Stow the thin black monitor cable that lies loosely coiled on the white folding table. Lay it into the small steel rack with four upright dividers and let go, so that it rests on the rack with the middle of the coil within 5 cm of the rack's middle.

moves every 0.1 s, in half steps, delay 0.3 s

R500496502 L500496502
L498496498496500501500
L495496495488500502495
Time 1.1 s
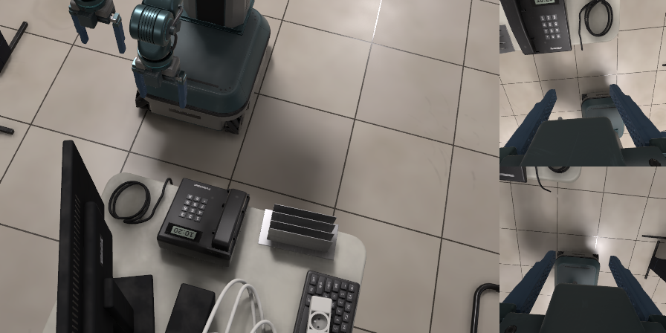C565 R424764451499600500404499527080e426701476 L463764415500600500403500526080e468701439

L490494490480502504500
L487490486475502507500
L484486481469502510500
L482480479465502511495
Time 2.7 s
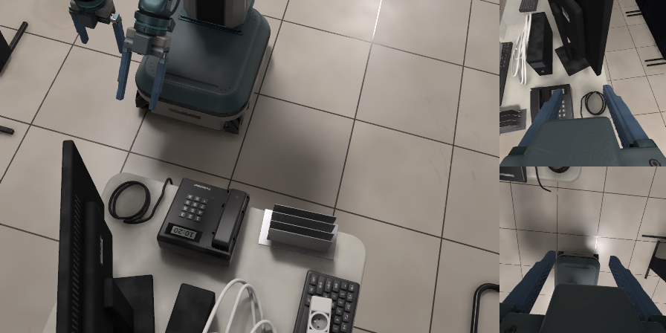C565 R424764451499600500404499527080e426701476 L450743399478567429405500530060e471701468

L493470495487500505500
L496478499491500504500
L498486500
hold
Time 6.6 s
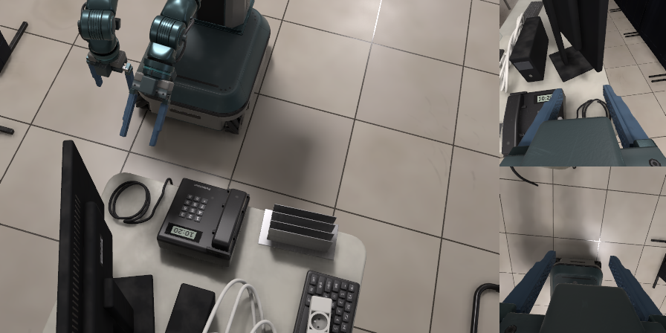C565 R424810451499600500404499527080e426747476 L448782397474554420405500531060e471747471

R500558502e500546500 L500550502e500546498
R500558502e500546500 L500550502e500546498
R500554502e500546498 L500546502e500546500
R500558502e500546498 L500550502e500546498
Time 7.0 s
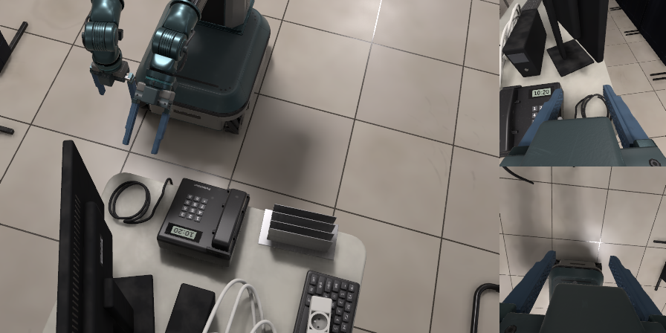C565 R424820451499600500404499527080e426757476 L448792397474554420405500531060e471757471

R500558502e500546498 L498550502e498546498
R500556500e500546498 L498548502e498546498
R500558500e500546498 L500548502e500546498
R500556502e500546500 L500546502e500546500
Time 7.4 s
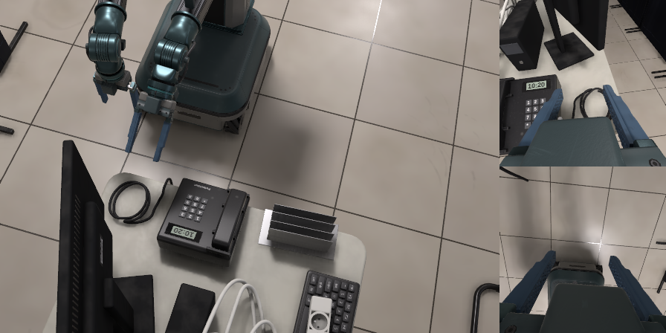C565 R424829451499600500404499527080e426765476 L448801397474554420405500531060e471765471

R500556502e500546500 L500548502e500546498
R500554502e500546500 L500546502e500546500
R500556502e500546500 L500548502e500546498
R500556502e500546500 L500548502e500546498
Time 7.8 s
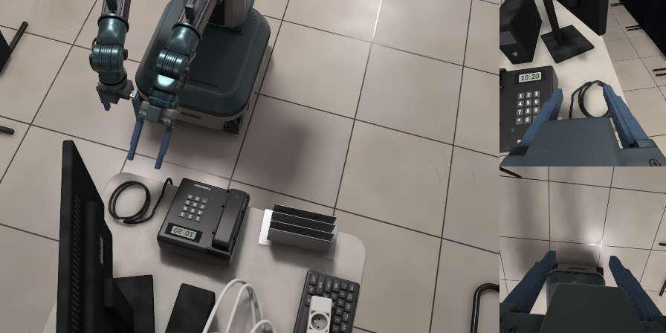C565 R424840451499600500404499527080e426777476 L448812397474554420405500531060e471777471

R498556502e500546500 L500548502e500546498
R498556500e500546498 L500548502e500546498
R500554500e500546498 L500546502e500546498
R500550502e500546500 L500542502e500546500
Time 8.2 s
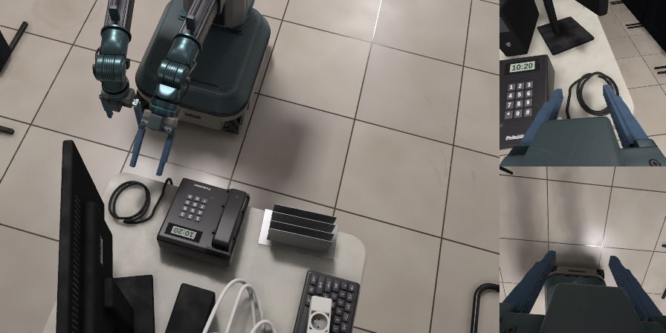C565 R424849451499600500404499527080e426785476 L448820397474554420405500531060e471785471

R500542502e500546500 L500536502e500546502
R500532502e500536500 L500526502e500536502
R500520500e500524500 L500518502e500524500
R500510502e500512500 L500510502e500512498
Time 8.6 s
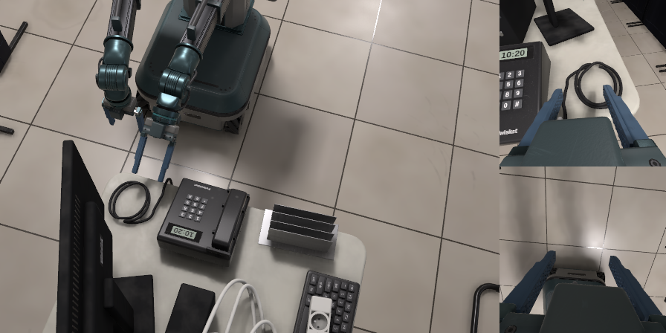C565 R424860451499600500404499527080e426797476 L448831397474553419405500531060e471797471

hold
hold
hold
hold
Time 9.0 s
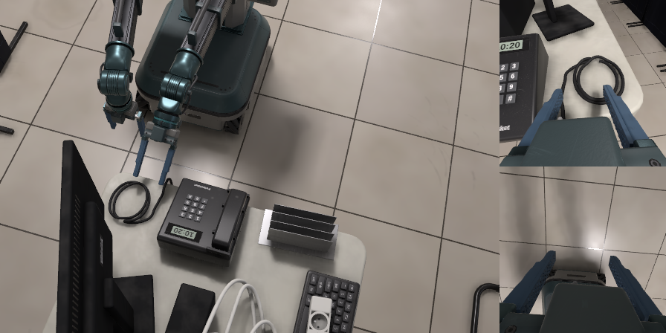C565 R424864451499600500404499527080e426801476 L448834397474553419405500531060e471801471

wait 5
L503500481502498500500
L504506458504496497500
R500498500 L508514437507496497500
L507518431512496498500
L503522440514496497500
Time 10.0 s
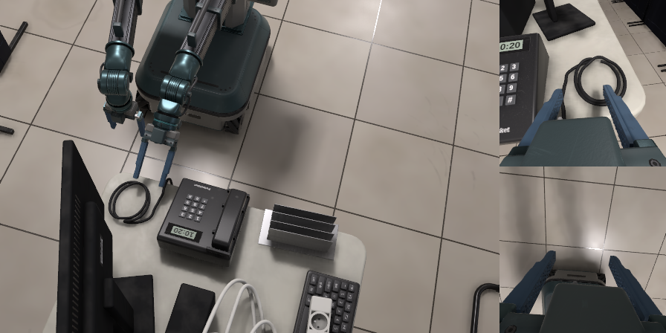C565 R424864451499600500404499527080e426801476 L449835393475554420404500530060e471801467

L496522460513498495500
L496520478513500495500
L498516488511500496500
L499512494509500496500
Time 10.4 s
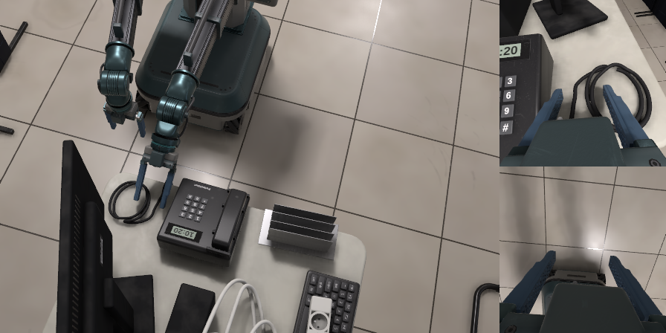C565 R424864451499600500404499527080e426801475 L449840381478562424404500527060e469801452

L500508498
L500502500504500499500
L500500502
L500498502502500500500
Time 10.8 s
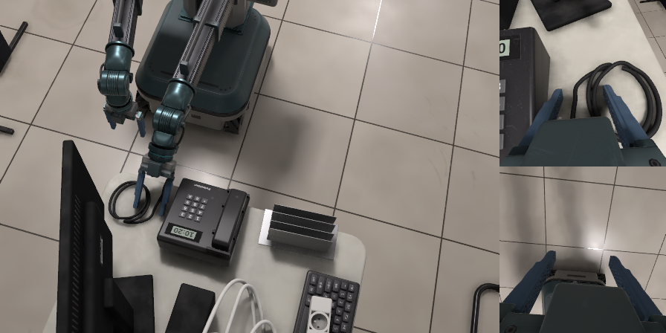C565 R424864451499600500404499527080e426801475 L449843379480567429404500528060e468801447

hold
L500498502500500500460
L500498502500500500460
L500498502500500498460
L500498500500500498460
L504498499500500500460
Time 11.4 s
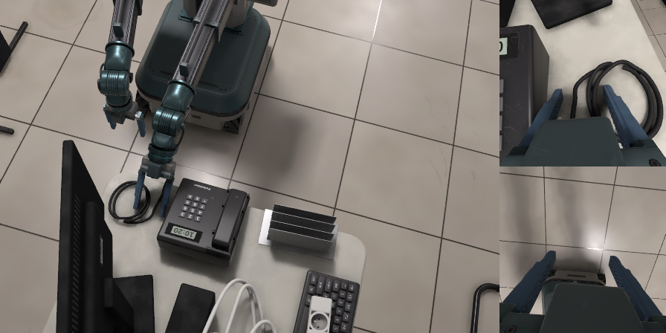C565 R424864451499600500404499527080e426801475 L449844379480568429404500527060e468801447

L506498499500500500490
L504498499500500498490
L504498499500500498490
L502498498500500500494
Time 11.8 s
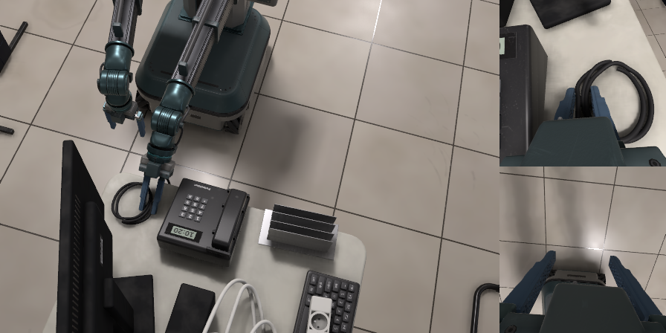C565 R424864451499600500404499527080e426801475 L448844379479568430404500528021e468801447

L502498500500500500494
L498498500500500500490
L498498500500500500494
L498498500500500500494
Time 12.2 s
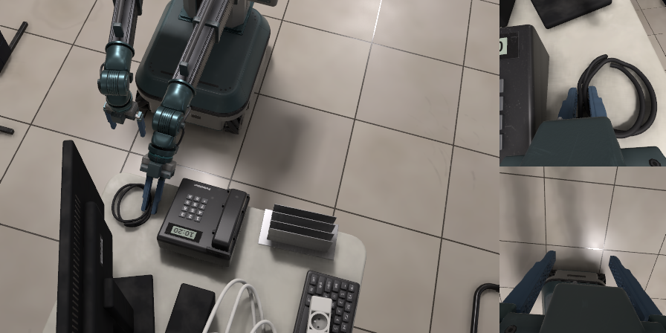C565 R424864451499600500404499527080e426801475 L449844379480568430404500528015e468801447

L498498500502500500494
hold
hold
hold
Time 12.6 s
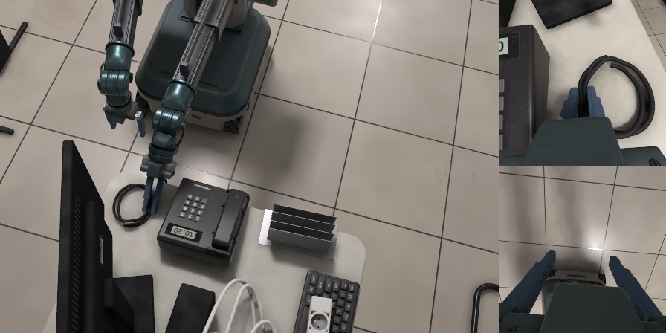C565 R424864451499600500404499527080e426801475 L449844379480568429404500528013e468801447

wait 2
R500494502 L498494500
R500484502e500486500 L498484500e499486496
R500468502e500470500 L498468500e499470496
R500452502e500460500 L498452500e500460500
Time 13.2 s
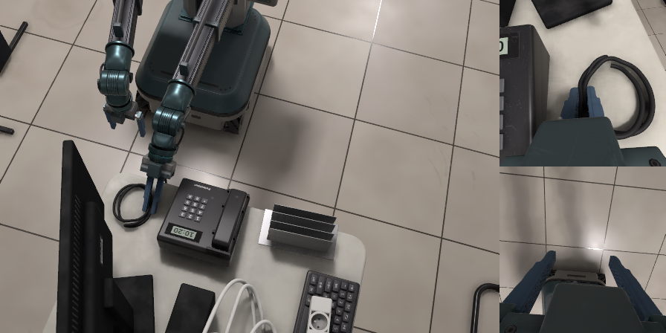C565 R424864451499600500404499527080e426801475 L449844379480568429404500528012e468801447

R500440502e500452500 L500438502e503452504
R500434500e500452498 L500434502e503452507
R500436500e500454498 L500436502e503454506
R500436502e500454500 L500440502e500454502
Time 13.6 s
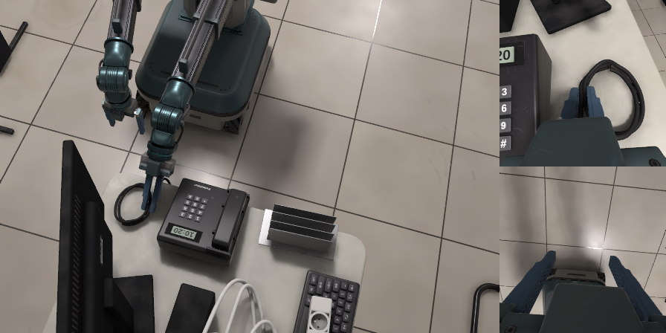C565 R424857451499600500404499527080e426793476 L449837378480568430404500528012e468793447

R500436502e500454500 L500442502504500499500e500454500
R500436502e500454500 L500442502e500454500
R500438502e500454498 L500444500e500454498
R500442502e500454500 L500448502e499454496
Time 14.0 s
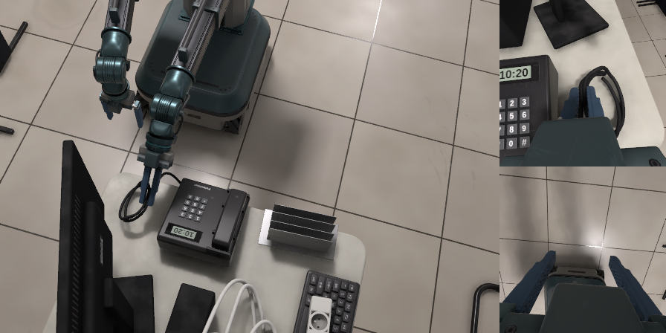C565 R424848451499600500404499527080e426785476 L449828378480567428404500528012e468785448

R500452502e500456498 L500458502e498456492
R500470500e500472498 L500474502e499472494
hold
hold
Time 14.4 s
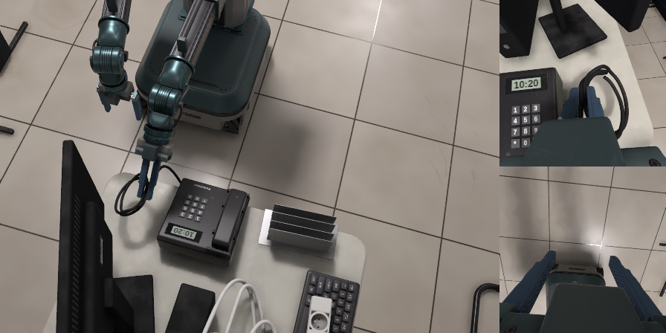C565 R424838451499600500404499527080e426775476 L449818378480567429404500528012e468775447

hold
hold
hold
R500496502 L506486511494500503500
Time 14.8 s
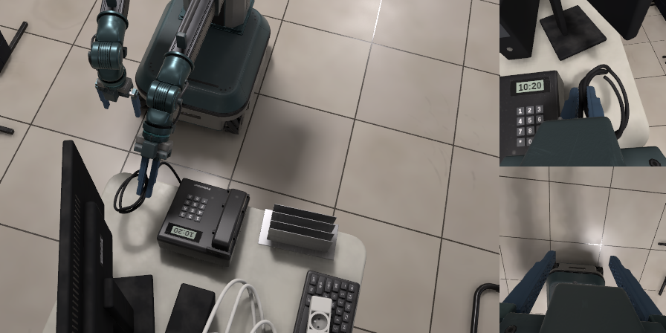C565 R424835451499600500404499527080e426772475 L449815378480568430404500528012e468772447

L516474519489498506500
L534462530483498507500
L553456531479496506500
L579456521479492506500
L599460508483490505500
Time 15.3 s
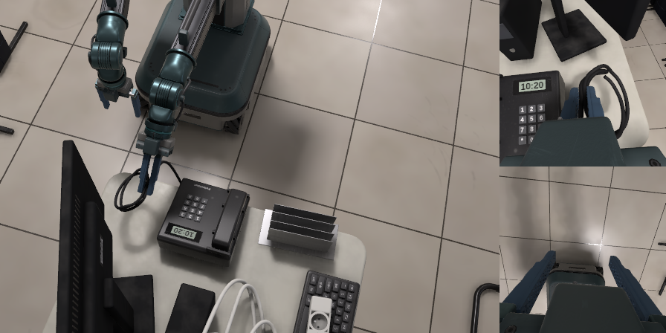C565 R424835451499600500404499527080e426772476 L451813381479564426404500527012e472772453

L613470493486490503500
L613476486490490502500
L612482479494488501500
L611486475496488501500
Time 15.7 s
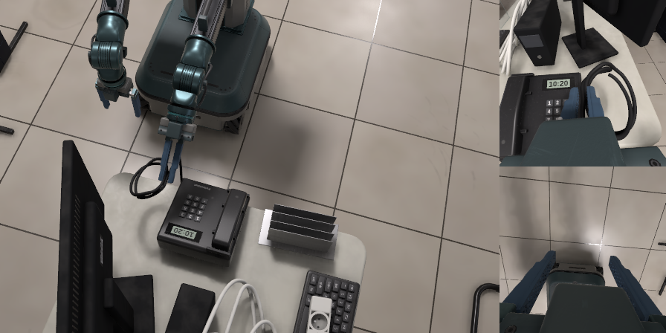C565 R424835451499600500404499527080e426772475 L466806384480553418403499523012e482772460

L612490470496488501500
L612490468498488500500
L609492465498486500500
L609494465498486500500
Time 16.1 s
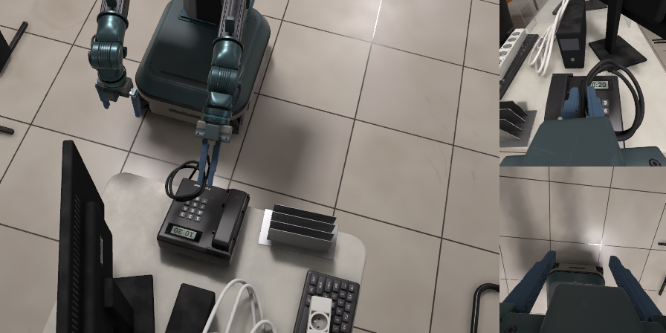C565 R424835451499600500404499527080e426772475 L492803379487548413401499514012e503772458

L612494468500486500500
L613496472500488500500
L614496478500488500500
L615498484502488500500
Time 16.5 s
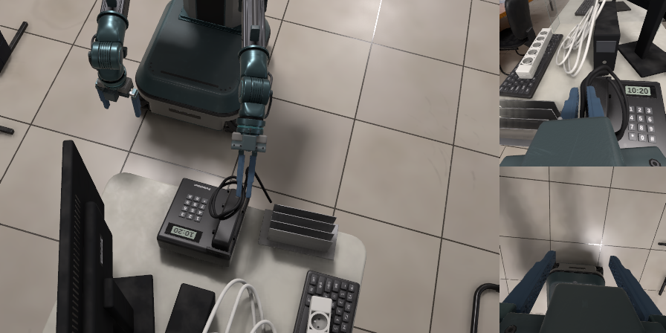C565 R424835451499600500404499527080e426772475 L515802372495547412400499505011e518772451

L614502490504488499500
L613506493506490499500
L598518489512494500500
L579532485521496502500
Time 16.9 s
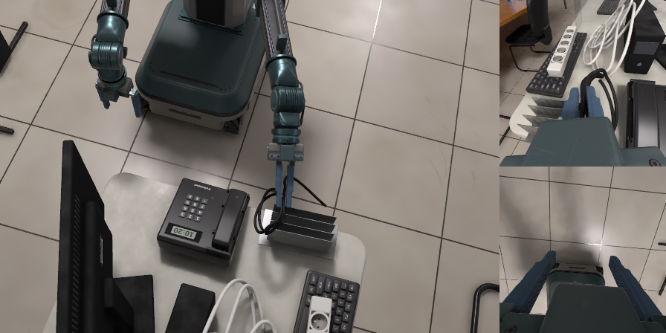C565 R424835451499600500404499527080e426772475 L536802368501547412400499498011e531772448

L548542483527496501500
R498496502 L526546487529498501500
L509542494527500501500
L502534502525500501500
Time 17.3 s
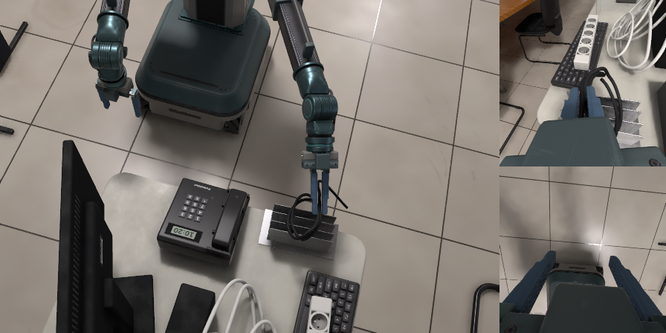C565 R424835451499600500404499527080e426772475 L558808365505557418400499494011e549772439

L499524504519498503500
L497518505515498501500
L499510504510500500500
L499504504508500500500
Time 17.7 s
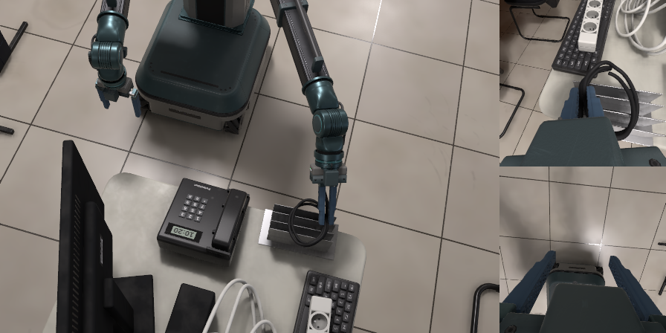C565 R424835451499600500404499527080e426772476 L560817363504570429400500494011e550772431

hold
L500496502
hold
hold
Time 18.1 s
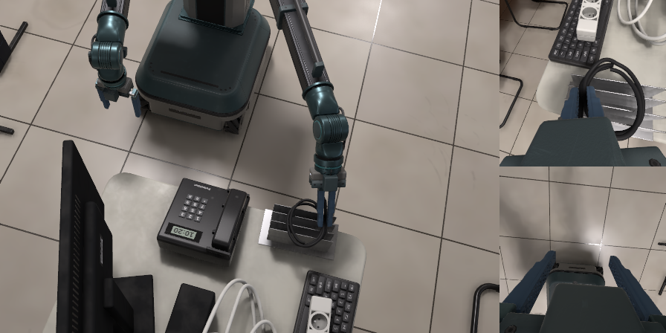C565 R424835451499600500404499527080e426772476 L560820364504575434400500493011e551772429

hold
L498496502500500500535
hold
hold
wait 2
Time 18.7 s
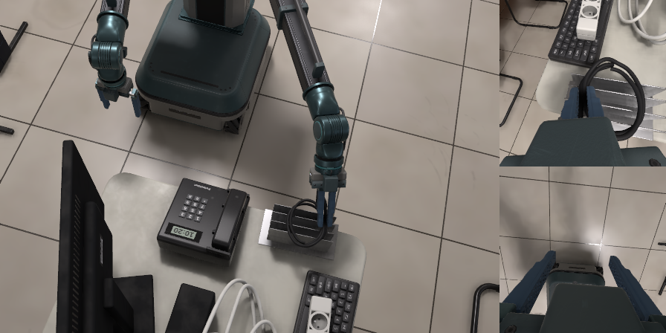C565 R424835451499600500404499527080e426772476 L560820364504575434400499493011e551772429

hold
hold
hold
L498490502498500498500
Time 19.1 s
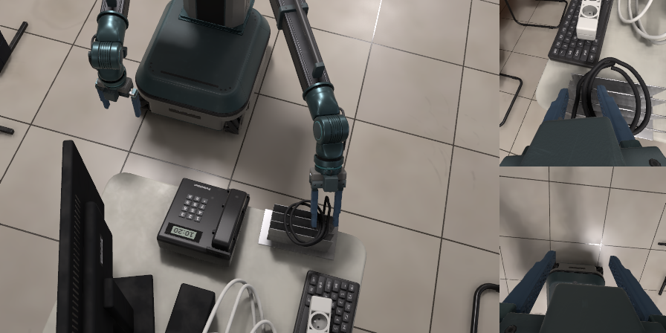C565 R424835451499600500404499527080e426772476 L560820364504575434400499493046e551772429

L498480500489500498500
L499468506483500497500
L499458525477500498500
L497456549475500499500
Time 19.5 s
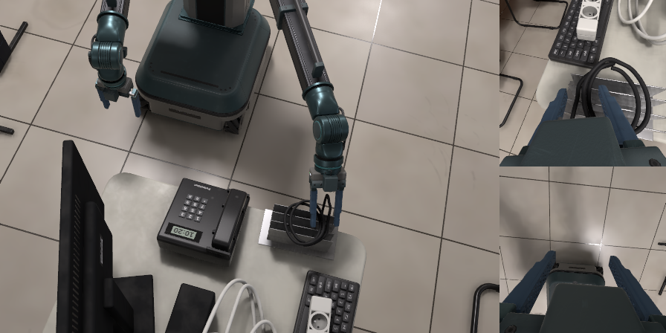C565 R424835451499600500404499527080e426772476 L560819364505574433400500493046e550772429

L495464578482500499500
L494476595490500500500
L493486591494500499500
L496492574
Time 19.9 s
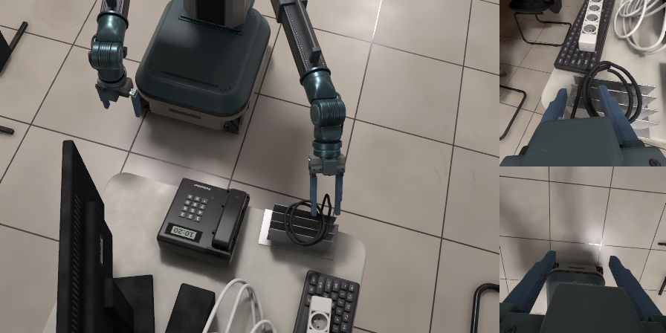C565 R424835451499600500404499527080e426772476 L559812373505562422400500493046e549772446

L496494554
L499496535
L499496516
hold
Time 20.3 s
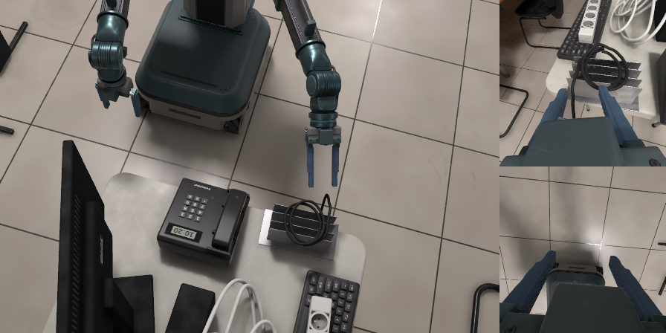C565 R424835451499600500404499527080e426772476 L558810388506560420400500493046e547772462

hold
hold
hold
L496496501
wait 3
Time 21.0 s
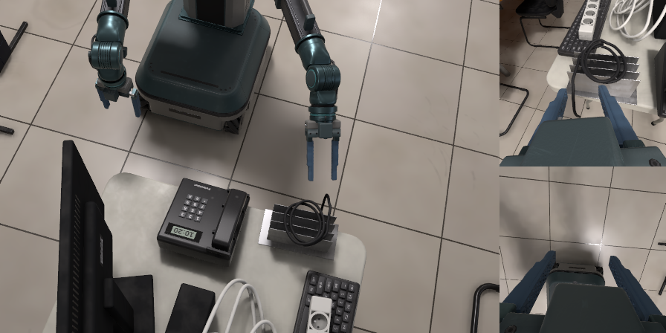C565 R424835451499600500404499527080e426772476 L558810390506560420400500493046e547772464

hold
hold
hold
hold
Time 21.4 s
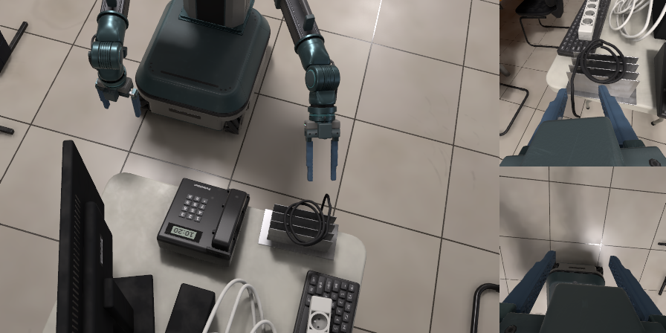C565 R424835451499600500404499527080e426772476 L558810390506560420400500493046e547772464

hold
hold
hold
hold
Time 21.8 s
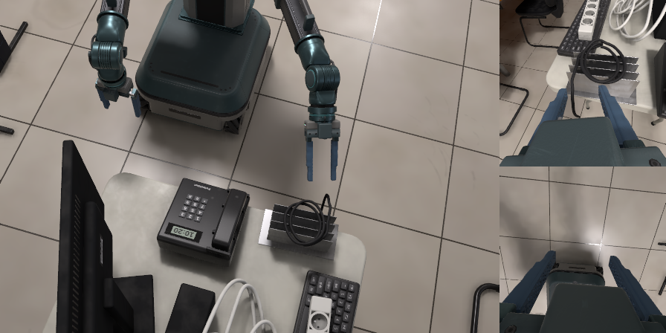C565 R424835451499600500404499527080e426772476 L558810390506560420400500493046e547772464

hold
hold
hold
hold
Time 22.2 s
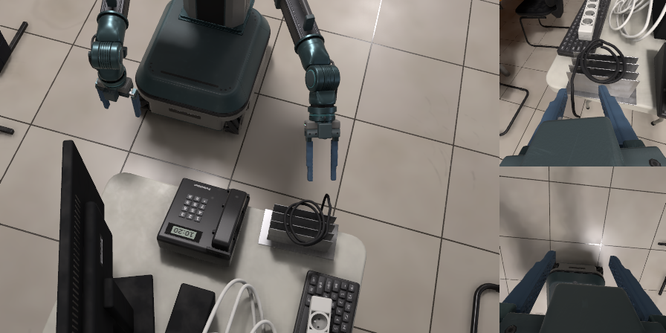C565 R424835451499600500404499527080e426772476 L558810390506560420400500493046e547772464

done
